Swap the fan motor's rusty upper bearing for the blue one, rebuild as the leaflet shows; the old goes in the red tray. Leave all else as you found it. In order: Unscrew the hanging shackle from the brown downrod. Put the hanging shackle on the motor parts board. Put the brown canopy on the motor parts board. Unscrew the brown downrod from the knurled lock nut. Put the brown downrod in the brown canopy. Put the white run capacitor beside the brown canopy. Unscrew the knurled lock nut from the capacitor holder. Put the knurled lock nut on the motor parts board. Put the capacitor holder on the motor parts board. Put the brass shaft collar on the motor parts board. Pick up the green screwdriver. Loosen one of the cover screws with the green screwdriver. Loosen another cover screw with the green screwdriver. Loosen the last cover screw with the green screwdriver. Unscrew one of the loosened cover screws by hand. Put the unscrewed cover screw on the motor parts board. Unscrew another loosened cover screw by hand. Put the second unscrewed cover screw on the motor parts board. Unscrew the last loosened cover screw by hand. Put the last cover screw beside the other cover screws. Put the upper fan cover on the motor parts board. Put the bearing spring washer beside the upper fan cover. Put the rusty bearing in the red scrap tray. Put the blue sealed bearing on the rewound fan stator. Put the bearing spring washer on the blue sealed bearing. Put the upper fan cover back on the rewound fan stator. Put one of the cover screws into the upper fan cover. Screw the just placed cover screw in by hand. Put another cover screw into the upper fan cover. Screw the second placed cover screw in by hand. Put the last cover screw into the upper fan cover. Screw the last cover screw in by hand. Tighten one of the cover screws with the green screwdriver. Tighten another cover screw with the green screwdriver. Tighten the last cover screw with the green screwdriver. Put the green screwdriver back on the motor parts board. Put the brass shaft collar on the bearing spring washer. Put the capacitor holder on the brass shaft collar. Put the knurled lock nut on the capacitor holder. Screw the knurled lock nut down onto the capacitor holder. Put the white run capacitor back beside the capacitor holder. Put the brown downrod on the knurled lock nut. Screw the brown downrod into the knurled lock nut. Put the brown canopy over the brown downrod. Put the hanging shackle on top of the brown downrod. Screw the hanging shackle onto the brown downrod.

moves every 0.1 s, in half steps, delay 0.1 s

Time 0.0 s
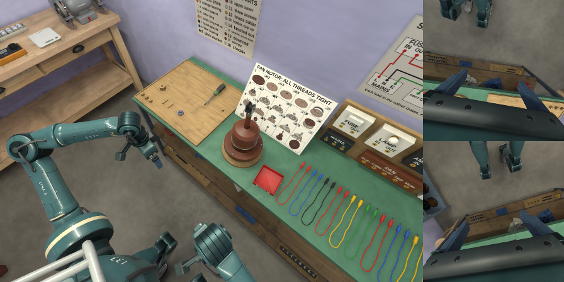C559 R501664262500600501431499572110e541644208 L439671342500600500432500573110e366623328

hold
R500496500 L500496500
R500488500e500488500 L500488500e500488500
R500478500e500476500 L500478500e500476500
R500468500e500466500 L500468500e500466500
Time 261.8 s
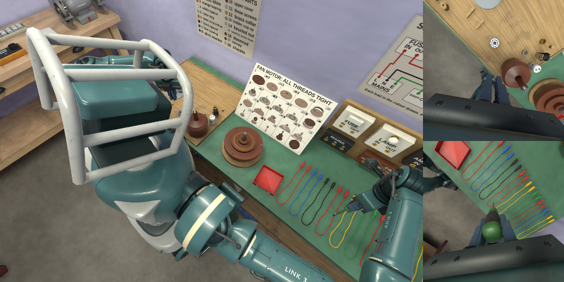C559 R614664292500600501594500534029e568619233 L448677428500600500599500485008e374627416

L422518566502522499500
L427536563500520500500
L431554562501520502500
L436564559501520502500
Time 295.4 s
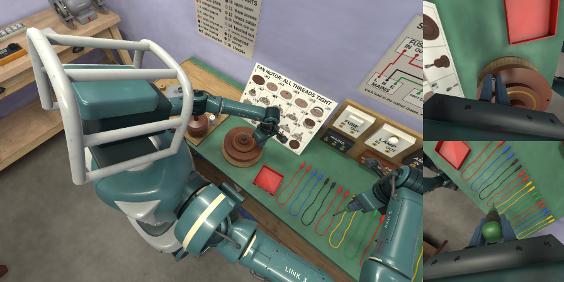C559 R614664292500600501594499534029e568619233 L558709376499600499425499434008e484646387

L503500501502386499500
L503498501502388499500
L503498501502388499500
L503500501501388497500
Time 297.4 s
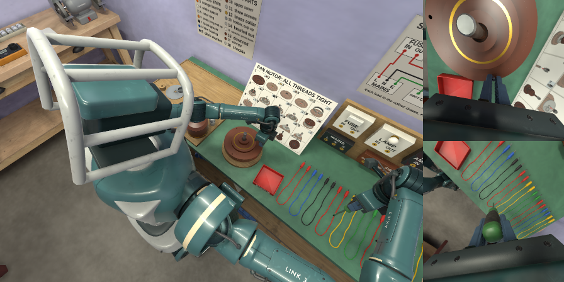C559 R614664292500600501594500534029e568619233 L558708376500600499561501579008e483653384

L500500500
hold
L500498500
L500488500
L500476500
L500466500
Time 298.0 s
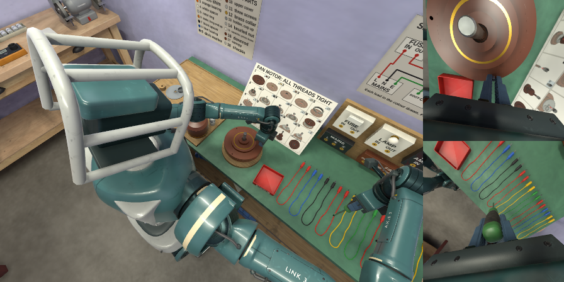C559 R614664292500600501594500534029e568619233 L558706376500600499561501579008e483652384

L498460501
L489460506501504502500
L476462515501508502500
L458450527500512500500
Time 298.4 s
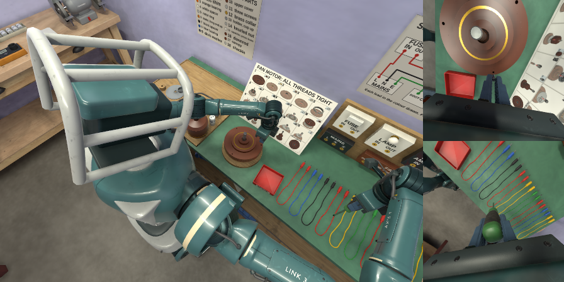C559 R614664292500600501594500534029e568619233 L555697377499600500564501577008e482650389

L442434535498516501500
L436426541498518501500
L434428542500520500500e452476568
L426446544500520500500e440460579
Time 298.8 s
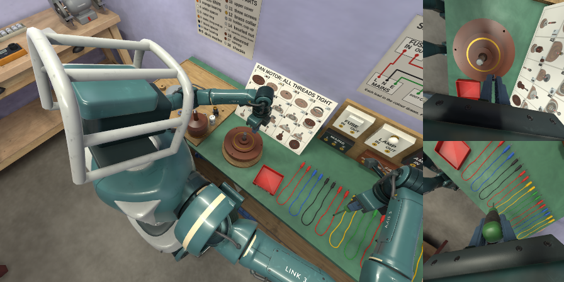C559 R614664292500600501594500534029e568619233 L544684384500600499572501570008e472648403

L417464549499520503500e429448583
L413484553499518503500e419450577
L408494558499518503500e406454570
L407500556498520501500e403474556
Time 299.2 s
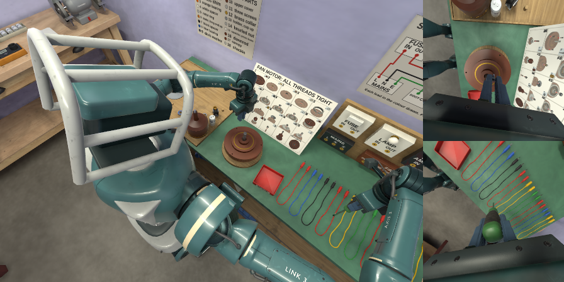C559 R614664292500600501594500534029e568619233 L527677395500600500581500558008e454637420

L407500556498520501500
L407502556498518501500
L406500557499518503500
L406500557499520503500
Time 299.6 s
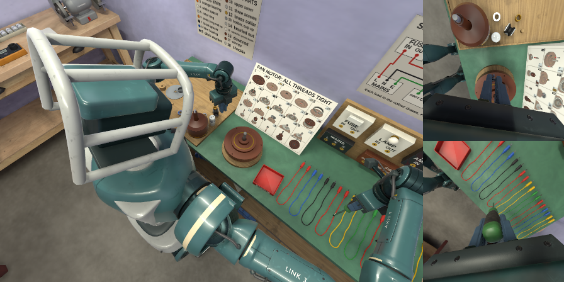C559 R614664292500600501594500534029e568619233 L504677409500600500589500545008e433636427

L407500556500520500500
L407500556500520500500
L407500556501518502500
L409500555501518502500
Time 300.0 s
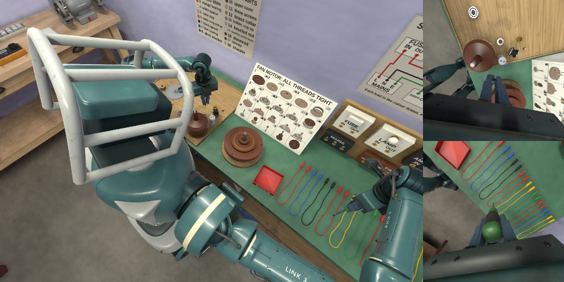C559 R614664292500600501594500534029e568619233 L484677420500600500595500531008e411635428

L408500558500520500500
L410500557498520501500
L407500556498518501500
L407500556500518500500
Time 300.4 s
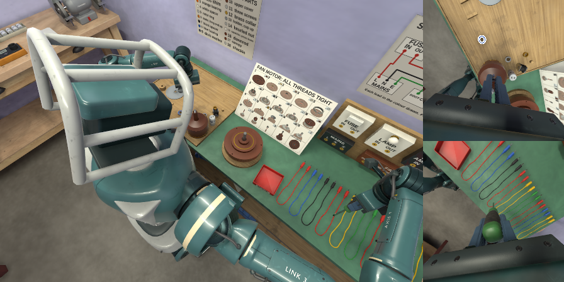C559 R614664292500600501594500534029e568619233 L464677432500600499598500517008e390632424

L406500557501520502500
L408500558501520502500
L408500558500518500500
L407500556500518500500
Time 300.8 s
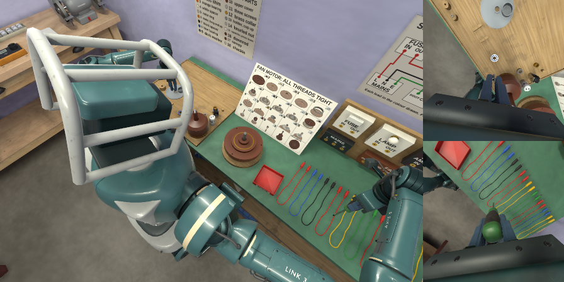C559 R614664292500600501594500534029e568619233 L444677445500600499600500503008e375628416

L409500555500520500500
L408498558502520499500
L412502556503520501500
L416514551501520502500
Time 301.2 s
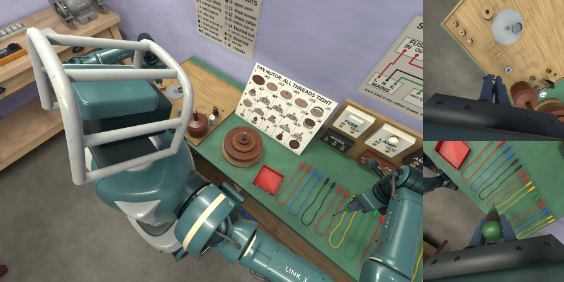C559 R614664292500600501594499534029e568619233 L424677457500600500599500489008e366624409

L422530546500518500500
L435556539500518500500
L445578534501520502500
L451590531501520502500
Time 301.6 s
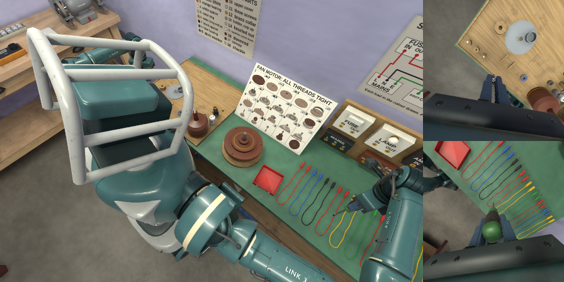C559 R614664292500600501594499534029e568619233 L411686464500600499597500477008e364624407

L452592530500518500500
L451590528502518499500
L453586527502518499500
L466564521500514500500
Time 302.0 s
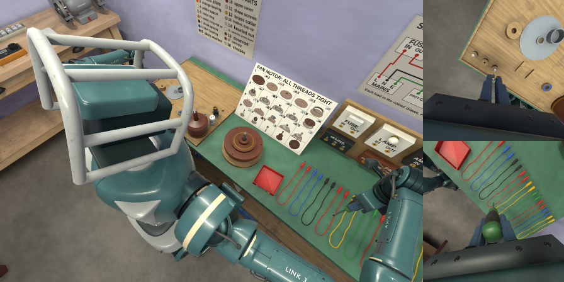C559 R614664292500600501594499534029e568619233 L400705471500600499593500463008e366627409

L478544514501510502500
L490522507
L496506502
hold
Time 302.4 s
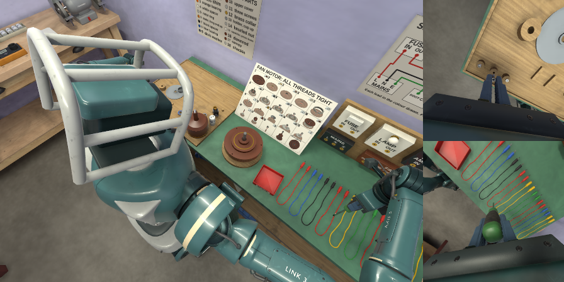C559 R614664292500600501594500534029e568619233 L397714474500600500590500457008e368629411

hold
hold
L500504500
L500506500
L502510499
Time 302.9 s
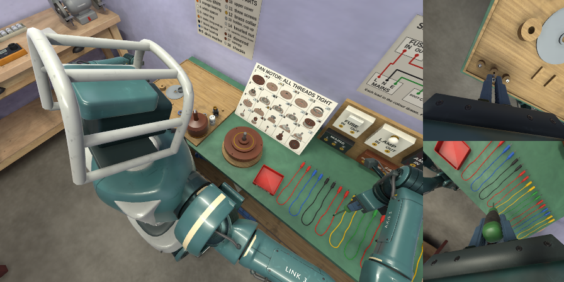C559 R614664292500600501594500534029e568619233 L396714473500600500591500458008e368629411

L499514498
L499516498
L500516500
L500512500
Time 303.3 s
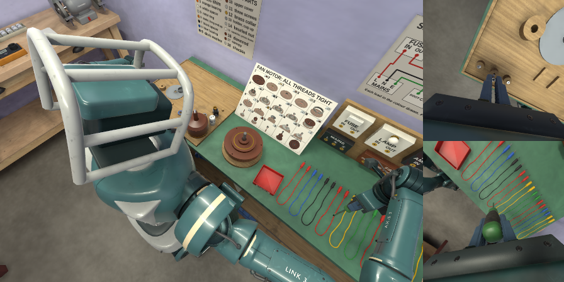C559 R614664292500600501594500534029e568619233 L396717473500600500591500458008e369630411

L500508500
hold
hold
hold
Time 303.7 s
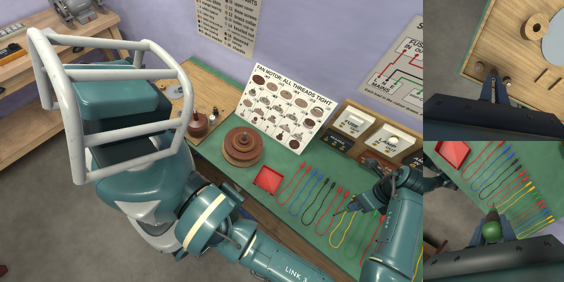C559 R614664292500600501594500534029e568619233 L396718473500600500591500458008e369631412

L500502500
L500506500
L500510500
L500512500
L500510500
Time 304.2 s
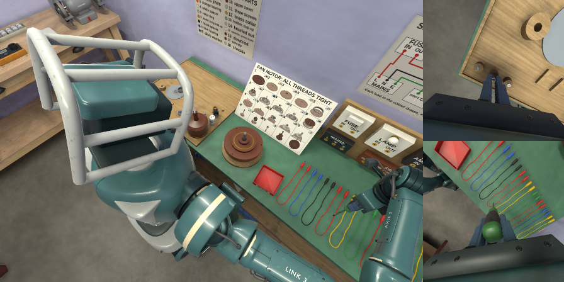C559 R614664292500600501594500534029e568619233 L396720473500600500591500458008e370631412

L500506500500500500509
hold
L500502500
hold
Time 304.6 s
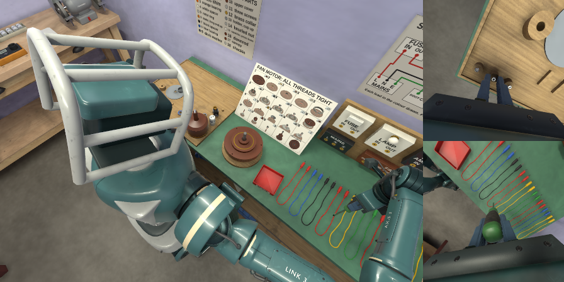C559 R614664292500600501594500534029e568619233 L396721473500600500591500458017e370632412

L500498500
L500486500
L500474500500500500540
L505466497500500500540
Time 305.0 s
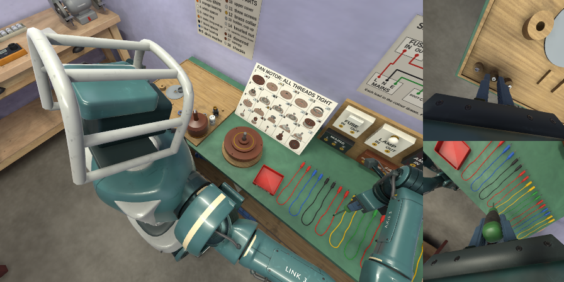C559 R614664292500600501594500534029e568619233 L396719473500600500591500458017e369631411

L515464490500502500540
L533454478500504500540
L552442466499504498534
L563432457499504498500
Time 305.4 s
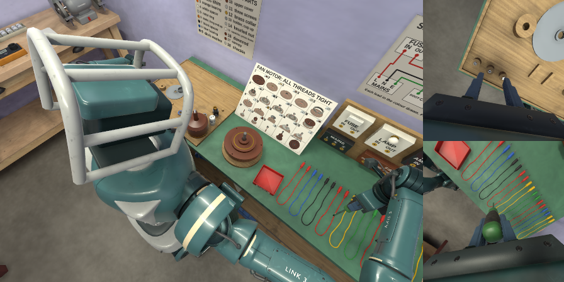C559 R614664292500600501594500534029e568619233 L403708469500600500590500456056e366627409

L569428455500504500500
L569428455500504500500
L570428454500504500500
L570426452498506501500
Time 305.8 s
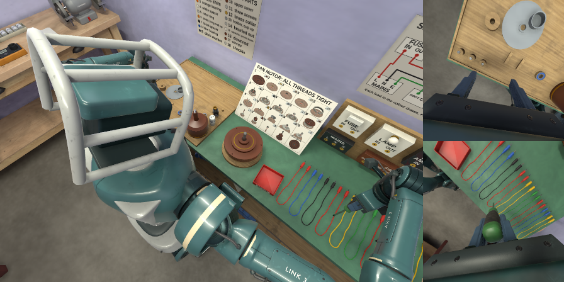C559 R614664292500600501594500534029e568619233 L416694460500600501588500453072e364624408

L570428454497506499500
L570428454497504499500
L572428453499504498500
L576442451500506500500e535508531
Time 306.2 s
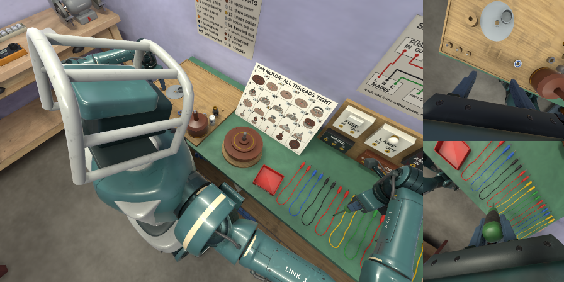C559 R614664292500600501594499534029e568619233 L433677449500600500586500450072e368626411

L582460445498506501500e545508537
L587480442498506501500
L592494440
L594500439499504498500
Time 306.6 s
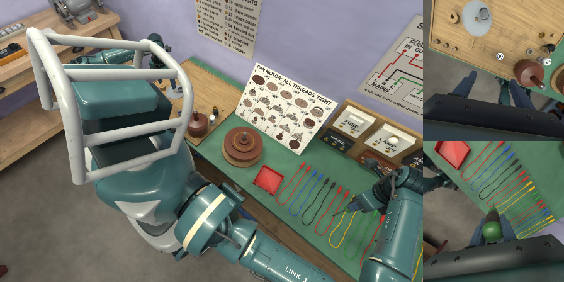C559 R614664292500600501594500534029e568619233 L449671438499600500584501446072e380628419

L593502437499506498500
L593500437500506500500
L592500438500506500500
L593500437
